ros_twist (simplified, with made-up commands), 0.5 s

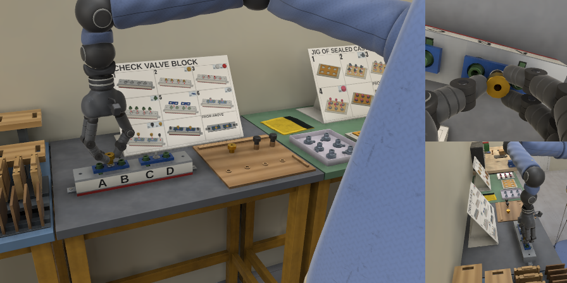R 787 117 94, 1 -1 -100, 20 98 0, 15, tips 0 -20 177, 15 17 178, -15 17 177. Camera -52 579 520, 65 -65 -39, -71 -70 0

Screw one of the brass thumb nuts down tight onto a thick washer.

twist: {linear: {x: -0.003, y: 0.002, z: -0.003}, angular: {x: 0.02, y: -0.01, z: -1.71}}
gripper: {position: 0.001}
thumb: {thumb_x: 0.000, thumb_y: -0.020, thumb_z: 0.008}
index: {index_x: 0.000, index_y: 0.014, index_z: 0.005}
middle: {middle_x: 0.000, middle_y: 0.012, middle_z: 0.004}
